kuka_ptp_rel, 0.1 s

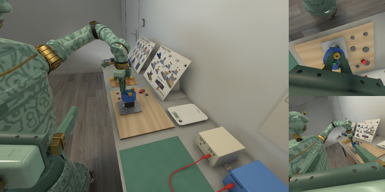R joints 60 60 -24 118 -52 77 -65, 394 -153 1156, -20 98 -8, 97 19 -13, 110. L joints 141 59 -126 120 -104 96 -162, 445 288 958, 0 1 -100, 11 99 1, 20. Torso joints 233. Camera 599 -321 1322, -5 83 -55, 100 9 5

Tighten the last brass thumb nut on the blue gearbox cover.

L: GRIP(9.5)
